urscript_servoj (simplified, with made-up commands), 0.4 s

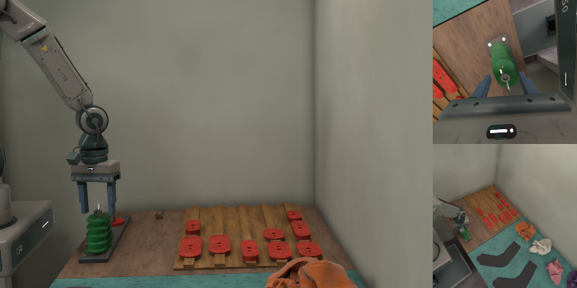R joints 47 11 55 145 -17 30 -52, 340 28 109, 0 1 -100, -97 26 0, 62. Torso joints 497. Base. Camera 647 -1321 478, -1 99 -16, 100 0 -3
servoj([0.8127, 0.1846, 0.9594, 2.5300, -0.2937, 0.5183, -0.9126])
rq_move(111)
set_torso([0.497])
set_base([0.000, 0.000, 0.0000])

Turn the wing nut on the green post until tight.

servoj([0.7290, 0.2493, 0.9390, 2.4211, -0.3409, 0.5977, -0.8671])
set_base([0.000, 0.000, -0.0003])
